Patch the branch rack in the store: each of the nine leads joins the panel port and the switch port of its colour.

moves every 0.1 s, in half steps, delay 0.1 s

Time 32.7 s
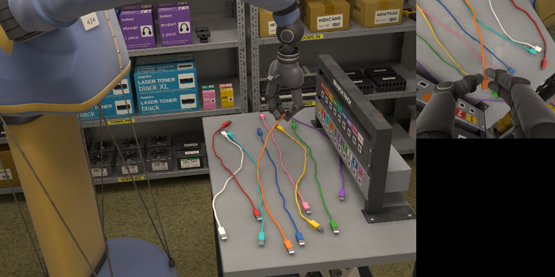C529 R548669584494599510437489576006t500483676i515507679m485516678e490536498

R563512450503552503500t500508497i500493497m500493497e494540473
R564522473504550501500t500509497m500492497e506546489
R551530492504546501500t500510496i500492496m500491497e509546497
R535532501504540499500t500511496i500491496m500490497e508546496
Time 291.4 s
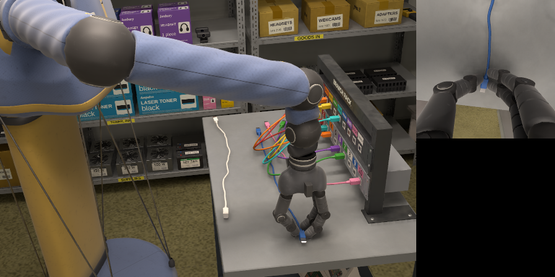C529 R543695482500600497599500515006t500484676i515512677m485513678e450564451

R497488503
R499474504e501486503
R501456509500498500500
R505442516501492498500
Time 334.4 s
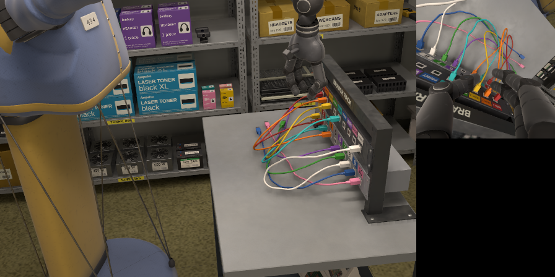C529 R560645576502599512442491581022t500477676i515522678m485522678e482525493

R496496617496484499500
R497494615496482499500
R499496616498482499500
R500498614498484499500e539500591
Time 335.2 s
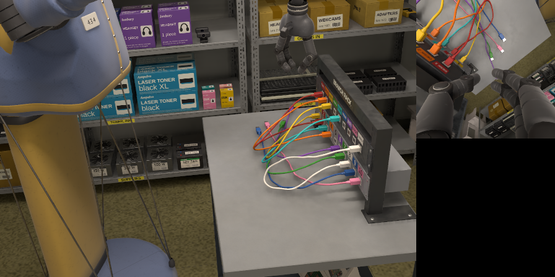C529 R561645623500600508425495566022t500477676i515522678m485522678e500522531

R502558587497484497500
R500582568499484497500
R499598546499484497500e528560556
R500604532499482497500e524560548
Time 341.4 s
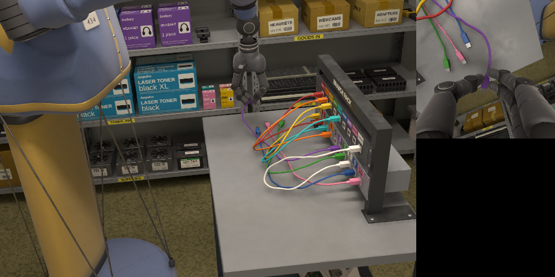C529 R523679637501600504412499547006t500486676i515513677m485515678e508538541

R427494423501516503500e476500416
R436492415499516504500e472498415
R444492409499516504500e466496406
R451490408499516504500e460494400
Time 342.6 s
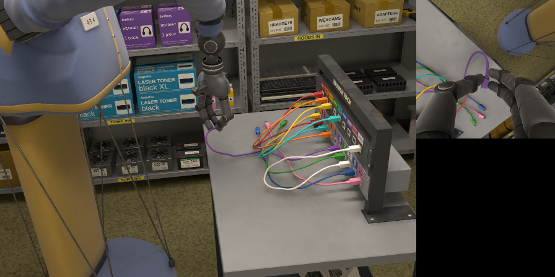C529 R495671579499600506433495574006t500486676i515513677m485516678e476532482

R530456411499516502500e417480428
R541452417499516502500e425482441
R550450422499516502500e436484453
R557452426499516502500e448486466
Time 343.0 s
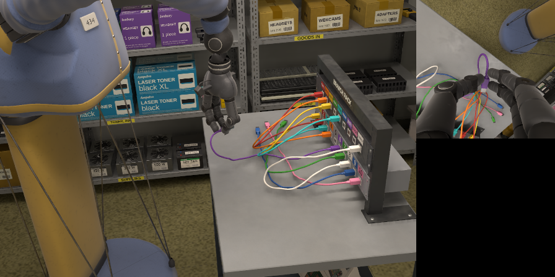C529 R501662559498600507442493581006t500486676i515513677m485516678e458527467

R563452431499516502500e460484476
R568454436500516500500e470488483
R578456444500516500500e484490492
R584462450500516500500e501494504
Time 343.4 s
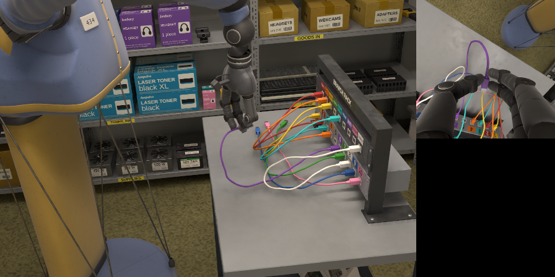C529 R514653544498600509452491587006t500486676i515513677m485516678e449524462

R593470462500516500500e520496517
R597478474500516500500e535500527
R602488490500516500500e551506536
R604496503500516500500e561512544
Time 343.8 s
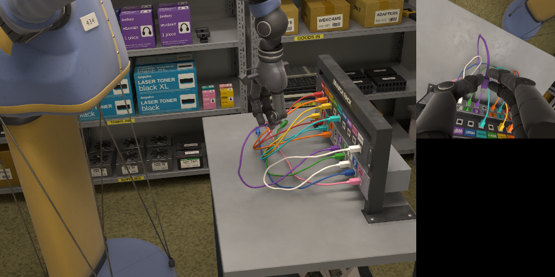C529 R533647534498599510462490592006t500486676i515513677m485516678e452522465

R606504510500514500500e568518548
R604510512499514497500e568522550
R591520512499516497500e561526546
R577528509501516498500
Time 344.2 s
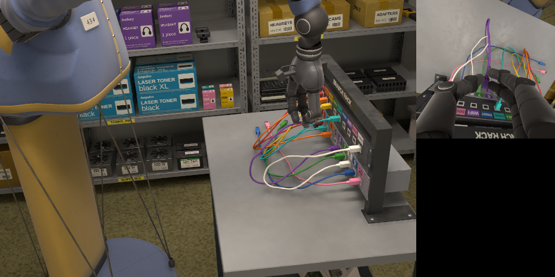C529 R552648534498599511471489595006t500486676i515513677m485516678e466525475

R557534506501514498500
R539536505501512498500
R521530505501510498500
R511520506
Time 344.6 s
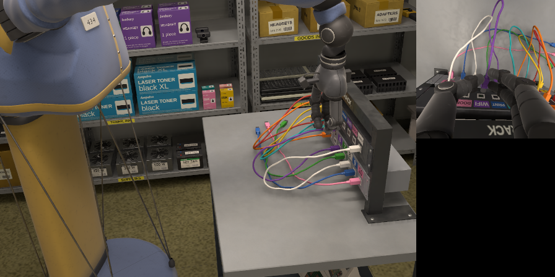C529 R568655535499599512482488598006t500486676i515513677m485516678e475531481

R505510504499502497500
R501504503
hold
hold
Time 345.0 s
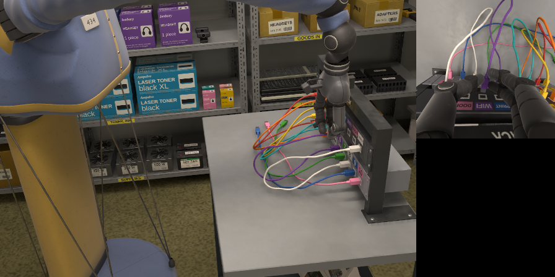C529 R570658536500599512485489598005t500486676i515513677m485516678e476534481

hold
R508498503501494498500
R515498501501490498500
R514498503501492498500
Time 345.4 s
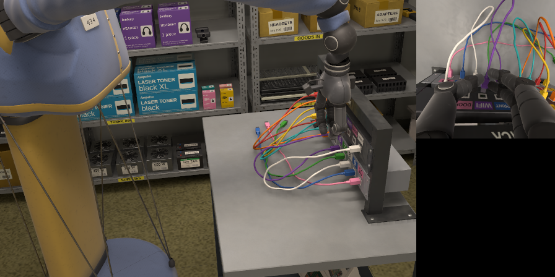C529 R571659536500599512482488598005t500486676i515513677m485516678e477534482

R511498504
R508496503
R506496502
R505496504496500499500
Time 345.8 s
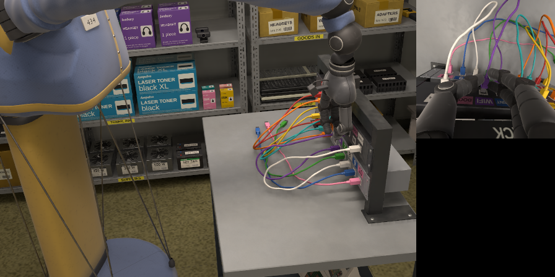C529 R574659536500599512480488597005t500486676i515513677m485516678e478534483

R507496504
R507496504496500501500
R509498505496500499500
R509498505496500499500
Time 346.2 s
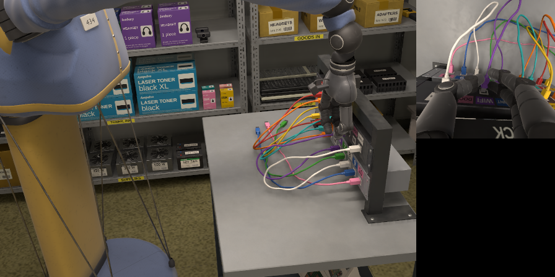C529 R574659536500600510480490598005t500487675i515513677m485516678e479534485

R507496504
hold
hold
hold
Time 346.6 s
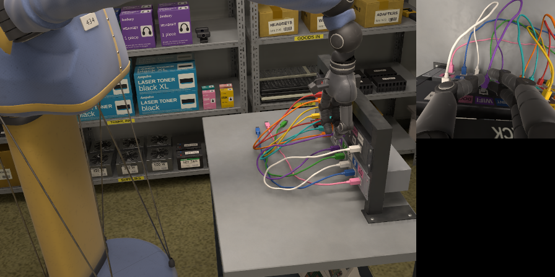C529 R574659536500600509480491598005t500487675i515514677m485516678e480534486

hold
hold
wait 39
R497496503
R487496502
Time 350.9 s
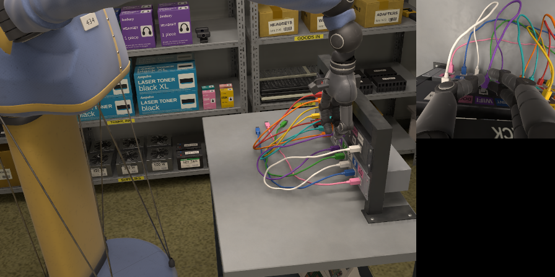C529 R574659536500600509480491598005t500487675i515514677m485516678e480534486

R487496502
Re497498497
hold
hold
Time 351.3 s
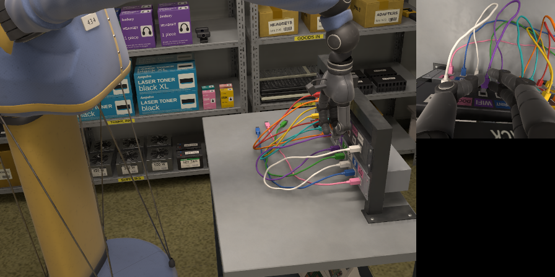C529 R573659536500600509480491598005t500487675i515513677m485516678e479533484

hold
hold
R498498499511496499500
R499496497521494501500
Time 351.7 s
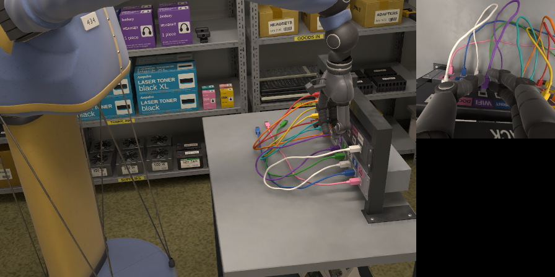C529 R573659536500600509480491598005t500487675i515513677m485516678e478532484

R498496493525492500500
R499498497525492500500
R500500500
R508498503
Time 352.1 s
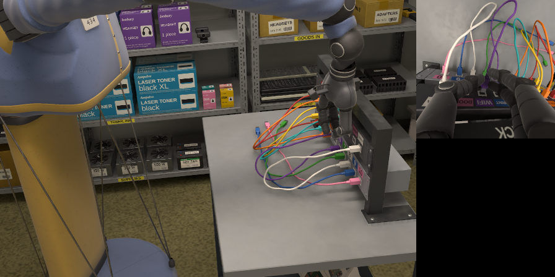C529 R573659535500597522476478595005t500487675i515513677m485516678e474537477

R508496507
R506496506
R505496504498500499500
R506496502496500499500
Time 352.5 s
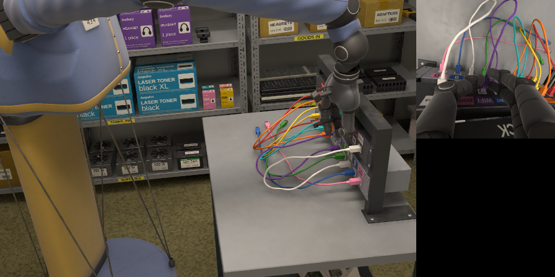C529 R574659535499596526475474593005t500487675i515513677m485516678e475538478

R505496504496500499500
R505496504496500499500
hold
R503496503498500499500
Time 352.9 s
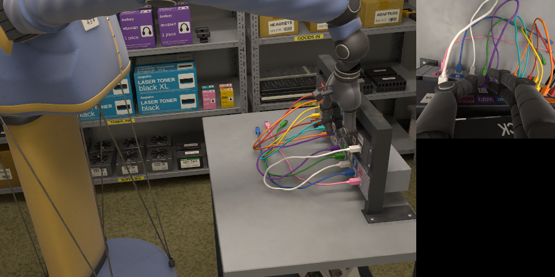C529 R575659535499597525474476594005t500487675i515513677m485516678e476538479

hold
hold
R503496503t500511495i500491496m500488495
R507496504t500512495i500490496m500487495
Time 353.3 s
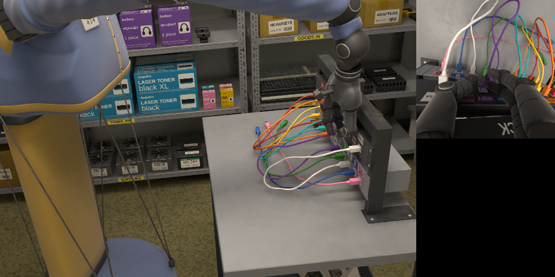C529 R575659535499597524474477594005t500487675i515513677m485516678e476538480

R511496504499500497500
R513496504500500494500
R515496505501500492500m500486495
R518496504501500492500
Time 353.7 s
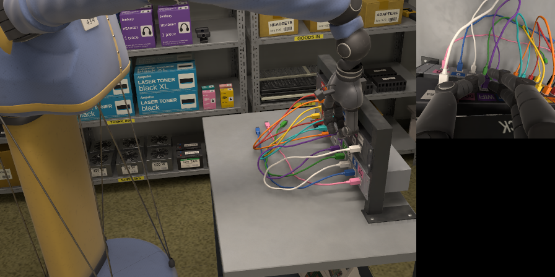C529 R577659535500597523474477594005t500487675i515513677m485516678e477538480

R520498504501500492500
R521498505501500492500
R523498506
hold
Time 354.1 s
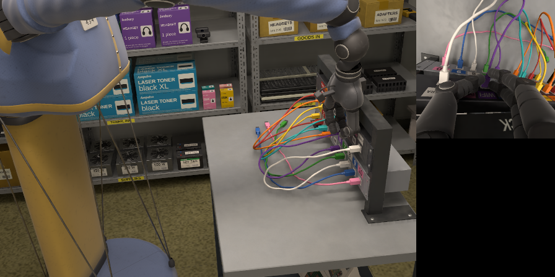C529 R578659535504597524473478594005t500488675i515514677m485516679e476539479

hold
hold
R509498505e495498496
R501498504
R494498504499500496500
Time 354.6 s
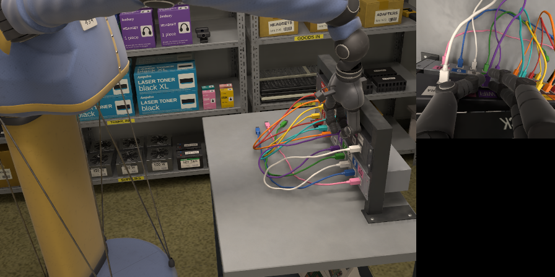C529 R578659535504597524473478594005t500488675i515514677m485516679e476539479

R491498503
hold
hold
hold
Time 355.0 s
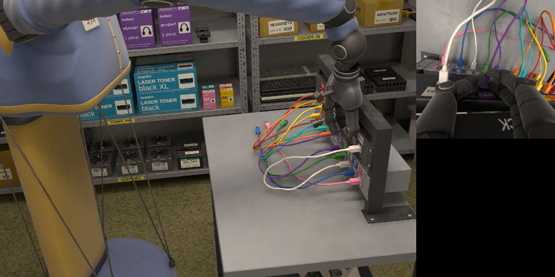C529 R578659535506597524473478594005t500487675i515513677m485515679e474538477

R497496503 B500500500
hold
hold
R497496503
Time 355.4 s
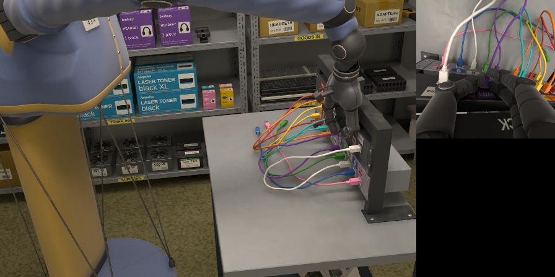C529 R578659536506597524473478594005t500487676i515513677m485515679e474538477

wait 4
Rt500513494
Rt500507496i500495498m500493496
Rt500497499i500504500m500501498
Rt500491501i500509501m500506500
Rt500491501i500509501m500507500
R499498502i500507501m500506501
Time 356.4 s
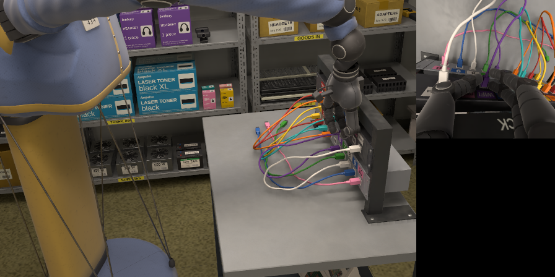C529 R577658536506597524473478594015t500481676i515518677m485518678e474538477

Ri500502501
Rm500501500
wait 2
R497494503t500501500
R495488503
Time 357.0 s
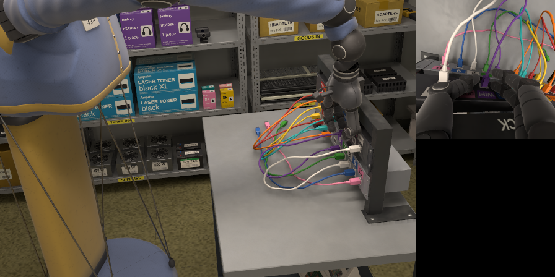C529 R578659535506597524472478594023t500476676i515522678m485522678e474538477

R491478503
R482462502
R472448508
R459450526500498500500
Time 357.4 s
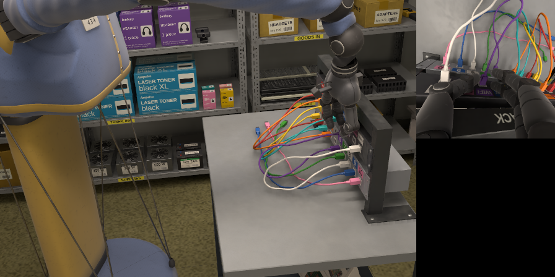C529 R576655536506597524472478594022t500477676i515522678m485522678e472536475

R451460553497494501500
R455474582495488503500e511476523
R464484600493482502500e528476541
R472492609494480500500e538480551
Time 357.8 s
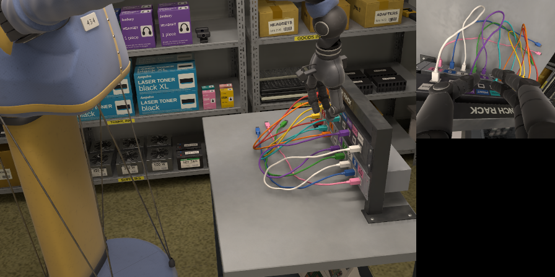C529 R567646545505597523469480593022t500477676i515522678m485522678e469530475

R472494607494480500500e541486554
R473494605496480501500e542488556
R473496605496480501500e543488561
R474496607494480500500
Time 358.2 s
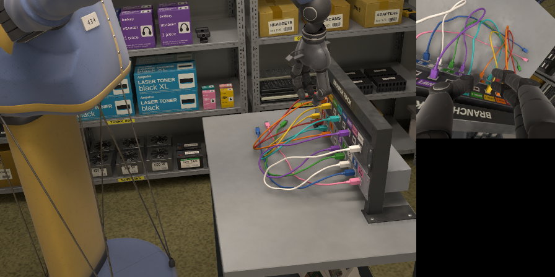C529 R562646567502598519456484588022t500477676i515522678m485522678e477525486

R476500608494478500500
R476508608494478498500
R478518604494480498500e543500573
R476528602494480498500
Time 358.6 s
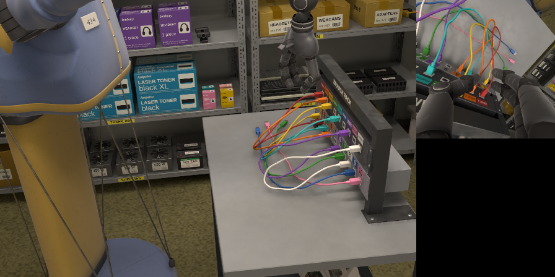C529 R558646588500599514443488581022t500477676i515522678m485522678e486523501

R478540596494480498500
R479556588494480498500
R483570576494480498500e544536570
R485582563495478496500e541542567
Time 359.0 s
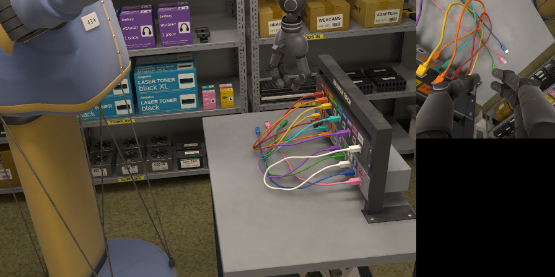C529 R554655608499600510431493572022t500477676i515522678m485522678e496525517

R488590549495478496500e537548559
R491590533495480496500e531552544
R492582523497480497500e527550539
R496566511495482496500e520538530
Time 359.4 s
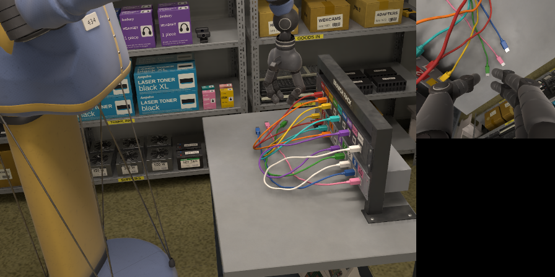C529 R551673618500600506421496561022t500477676i515522678m485522678e504534530

R497550508497484497500e515532524
R499534504497490497500e509520516
R497524503499494497500
R497512503
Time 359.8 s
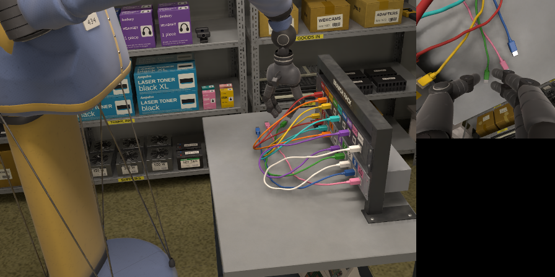C529 R551685620501600504415499552022t500477676i515522678m485522678e507540535

R497506501
hold
R499498502
hold
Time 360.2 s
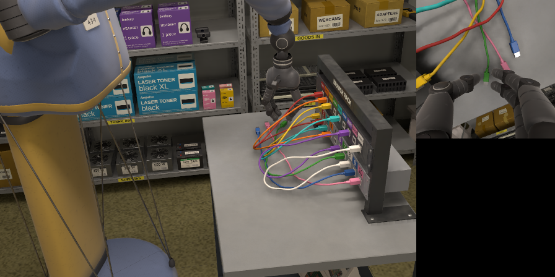C529 R551688620501600503414500551022t500477676i515522678m485522678e507541536

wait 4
R497498501
hold
hold
hold
R497504501
R498512499500502500500
R498524499500504500500
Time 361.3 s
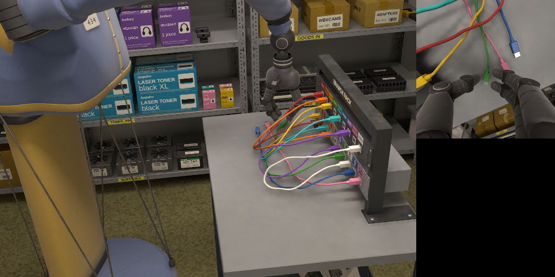C529 R551688620502600503414500551022t500477676i515522678m485522678e507541536

R497528501500506500500
R497526503
R499518504499502497500
R499510504
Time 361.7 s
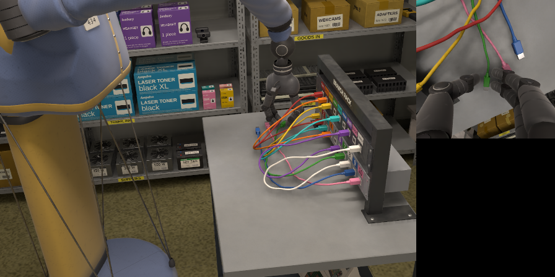C529 R551693619501600503416499554022t500477676i515522678m485522678e508546536

R497504503500502500500
hold
hold
R499504502t500503500i500497500m500496500
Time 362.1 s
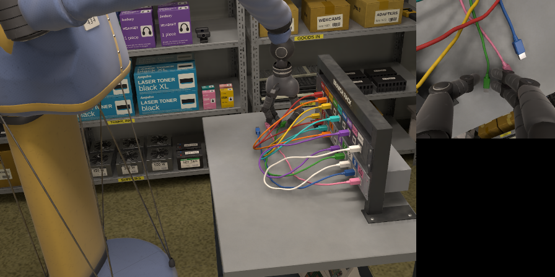C529 R551695620502600503416500554021t500477676i515521678m485522678e509547536

R499506502t500504500i500496500
Rt500504500m500495500
Rt500504500i500496500m500495500
Rt500505500i500496500m500495500
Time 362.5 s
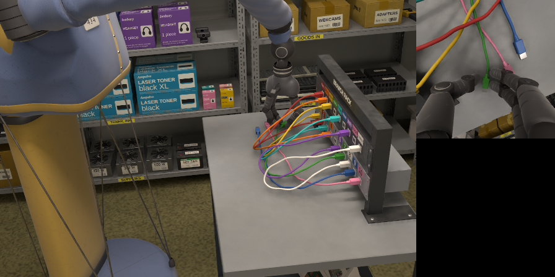C529 R551695619502600503416500555016t500480676i515518678m485518678e509547536

Ri500496500m500495500
Rt500505500i500496500
Rt500503499i500500499m500498499
Rt500508497i500496499m500494498
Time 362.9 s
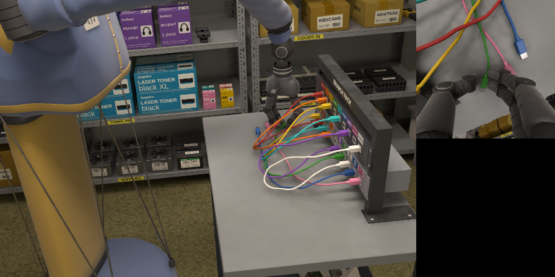C529 R551694619503600502416501555010t500482677i515514678m485514678e509547536

Rt500513495i500492497m500490496
Rt500514495m500490496
Rm500490496
hold
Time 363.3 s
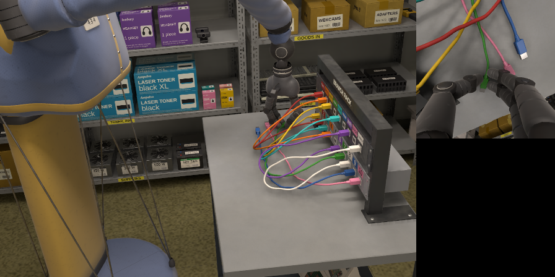C529 R551695619502600503416501555006t500484676i515512677m485513678e509547536

hold
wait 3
R495496503
R493484502
R493464502e494478494
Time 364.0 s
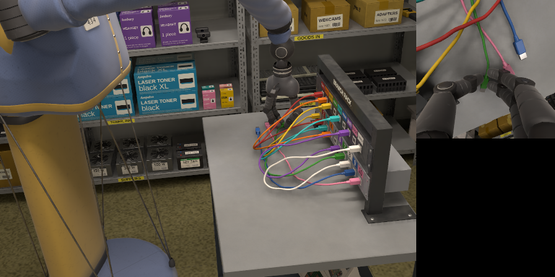C529 R551695619502600503416500555006t500484676i515512677m485514678e509547536

R485444501e489460490
R466430499
R442430495500504500500
R422450493499508502500
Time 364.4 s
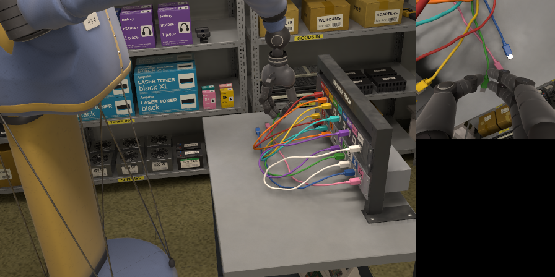C529 R546683619502600503416500555006t500485676i515513677m485514678e506539533

R406476491501512503500e484486465
R396496488501514504500e487500462
R397504480501516504500e488506460
R400506471501516504500e486508455
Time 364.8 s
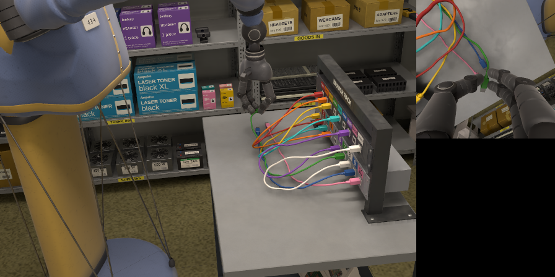C529 R526678617502600504422499562006t500485676i515512677m485514678e502534525

R404502459501516503500
R410496447501514503500
R418490437501514504500
R425484428501516504500e458492425
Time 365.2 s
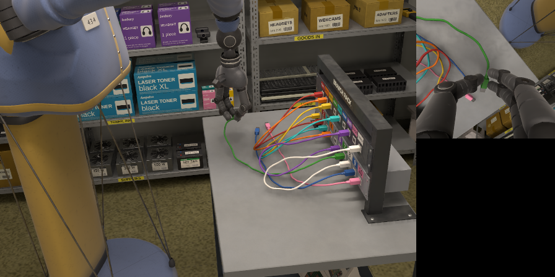C529 R507678607501600505429497570006t500485676i515512677m485515678e498535514

R435478423499516502500e450482418
R452468418499514502500e438478407
R471458416501514504500e428474406
R500446420501516504500
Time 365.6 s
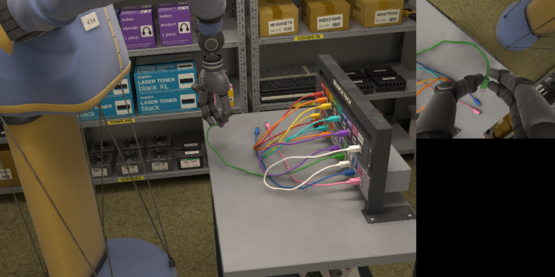C529 R495673590500600505437496578005t500485676i515512677m485515678e487531497

R526438429501516503500
R548434440501516503500
R563434451499514502500e448466461
R575436460499514502500e462466481
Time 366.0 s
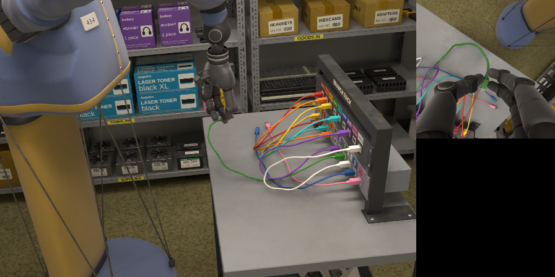C529 R501661575499600507447494584005t500485676i515512677m485515678e471525480

R581442466499516502500e473474487
R585450472501516503500e487486496
R590458477502516501500e497490503
R596468484500516500500
